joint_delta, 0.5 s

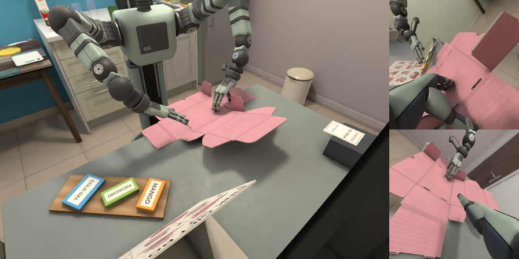R joints 124 26 27 80 -1 -43 -82, 567 -155 885, -1 1 -100, 26 97 1, 25, tips 47 87 62, 22 121 82, 3 129 86, -15 122 82. L joints 131 21 5 105 -22 -18 -83, 491 151 831, 9 0 -100, -24 97 -2, 81, tips 13 13 102, 18 -87 105, 3 -92 104, -10 -90 102. Torso joints 641. Base. Camera 1153 -326 1379, -68 35 -65, 47 88 -3

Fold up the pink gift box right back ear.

R385536528421467589549499t500500500i500501499m500500500r500500500 L481493499491509499500492t497492501i499497499m504518503r500499500 T499 B500500500
